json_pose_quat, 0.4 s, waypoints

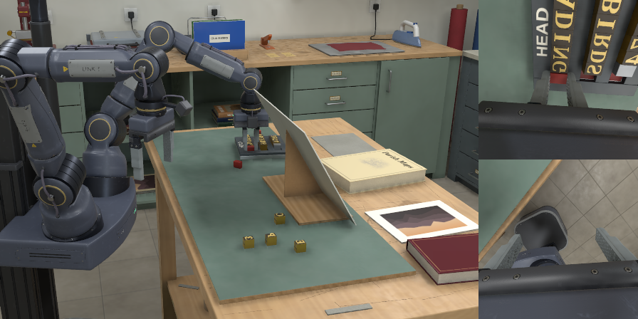R 341 -350 1093, -1 0 -100, -35 -94 0, 110. L 512 305 909, 0 1 -100, 98 19 0, 23. Base. Camera 636 -1589 1587, -8 93 -36, 100 9 0
{"right": {"position": [0.341, -0.350, 1.093], "rotation": [0.001, -0.984, 0.177, 0.003], "gripper": 0.110}, "left": {"position": [0.512, 0.305, 0.909], "rotation": [0.004, -0.636, -0.771, -0.004], "gripper": 0.023}, "base": [0.000, 0.000, 0.000]}

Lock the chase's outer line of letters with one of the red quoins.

{"left": {"position": [0.512, 0.305, 0.911], "rotation": [0.006, -0.636, -0.772, -0.005], "gripper": 0.038}}
